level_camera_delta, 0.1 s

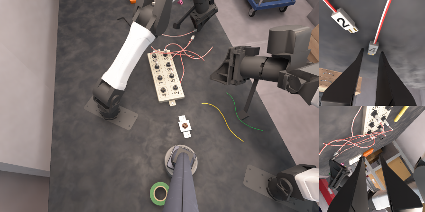R 179 455 324, -60 55 58, -80 -39 -46, 24. L 181 577 692, 38 91 18, -42 0 91, 24. Camera 593, 0 90 44, 100 0 0

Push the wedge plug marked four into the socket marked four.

R500500500500500500500 L501500501500500500500
